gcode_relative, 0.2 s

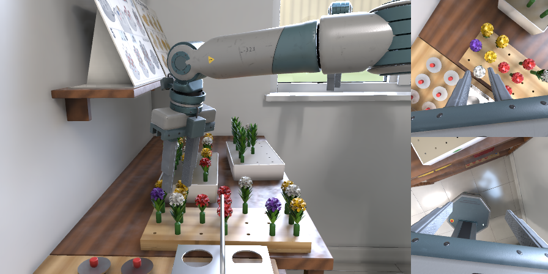R 412 -77 301, 0 0 -100, 0 -100 0, 128. L 590 690 146, 20 -6 -98, -29 -96 0, 41. Base. Camera 201 1231 401, 49 -84 -23, -86 -50 -1

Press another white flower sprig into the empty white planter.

T2 G91 G1 X1.7 Y0.2 Z-22.5
